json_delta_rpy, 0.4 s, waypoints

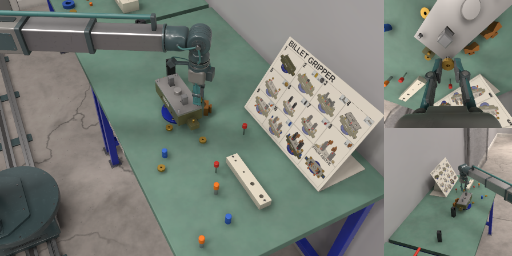R 748 -457 130, 0 0 -100, 71 70 0, 24. Base. Camera 273 -1321 1027, 32 61 -73, 89 -46 0

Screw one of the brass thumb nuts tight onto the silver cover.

{"arm": {"position": {"x": 0.5, "y": -0.6, "z": -6.5}, "rotation": {"roll": -0.7, "pitch": -0.2, "yaw": -0.5}, "grip": 0.15}, "base": {"forward": 0.0, "left": 0.1, "turn_left": 0.0}}
